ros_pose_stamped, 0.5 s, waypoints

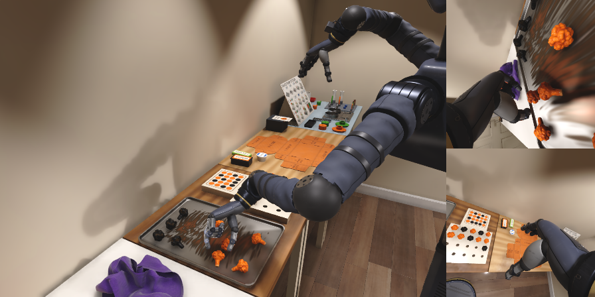R 440 34 476, 0 0 -100, 100 0 0, 96, tips 15 -12 123, 21 106 124, 4 106 125, -13 107 122, -28 104 102. L 357 555 57, -41 49 -77, -77 -64 0, 30, tips 15 -16 124, 15 -78 126, 6 -43 74, -10 -40 66, -22 -40 59. Base. Camera -187 1017 673, 69 -60 -40, -66 -75 1
right_pose: {position: {x: 0.4401, y: 0.0342, z: 0.4760}, orientation: {x: -0.707, y: -0.707, z: 0.000, w: 0.000}}
right_gripper: {position: 0.0960}
right_thumb: {thumb_x: 0.0149, thumb_y: -0.0120, thumb_z: 0.1231}
right_index: {index_x: 0.0211, index_y: 0.1056, index_z: 0.1242}
right_middle: {middle_x: 0.0039, middle_y: 0.1063, middle_z: 0.1253}
right_ring: {ring_x: -0.0125, ring_y: 0.1067, ring_z: 0.1216}
right_little: {little_x: -0.0281, little_y: 0.1044, little_z: 0.1022}
left_pose: {position: {x: 0.3571, y: 0.5551, z: 0.0572}, orientation: {x: -0.851, y: 0.400, z: 0.308, w: 0.144}}
left_gripper: {position: 0.0301}
left_thumb: {thumb_x: 0.0149, thumb_y: -0.0157, thumb_z: 0.1241}
left_index: {index_x: 0.0148, index_y: -0.0782, index_z: 0.1255}
left_middle: {middle_x: 0.0064, middle_y: -0.0434, middle_z: 0.0738}
left_ring: {ring_x: -0.0098, ring_y: -0.0404, ring_z: 0.0662}
left_little: {little_x: -0.0217, little_y: -0.0396, little_z: 0.0592}
base: {forward: 0.0000, left: 0.0000, turn_left: 0.000}

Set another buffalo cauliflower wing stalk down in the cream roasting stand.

right_pose: {position: {x: 0.4397, y: 0.0343, z: 0.4762}, orientation: {x: -0.707, y: -0.707, z: 0.000, w: 0.000}}
left_pose: {position: {x: 0.3570, y: 0.5552, z: 0.0343}, orientation: {x: -0.853, y: 0.396, z: 0.308, w: 0.143}}
left_gripper: {position: 0.0307}
left_thumb: {thumb_x: 0.0150, thumb_y: -0.0156, thumb_z: 0.1241}
left_middle: {middle_x: 0.0064, middle_y: -0.0434, middle_z: 0.0739}
left_ring: {ring_x: -0.0099, ring_y: -0.0405, ring_z: 0.0663}
left_little: {little_x: -0.0215, little_y: -0.0396, little_z: 0.0592}
base: {forward: -0.0002, left: 0.0000, turn_left: 0.000}
